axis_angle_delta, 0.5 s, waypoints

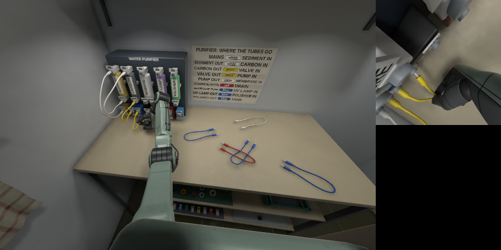R 414 -683 53, 94 7 -34, -34 1 -94, 0, tips 20 46 150, 22 64 151, 8 54 76, -14 52 68. Base. Head -84 43. Camera 38 -83 626, 7 -73 -68, -100 -10 0

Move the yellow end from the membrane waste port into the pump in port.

position: -0.6 0.0 0.3; rotation: -0.30 -0.02 -0.95 0.7; gripper: 0.1; thumb: 0.2 3.0 -1.2; index: 0.5 -2.9 -1.3; middle: 0.0 -0.1 0.1; ring: 0.0 -0.1 0.0
base: 0.0 0.0 0.0
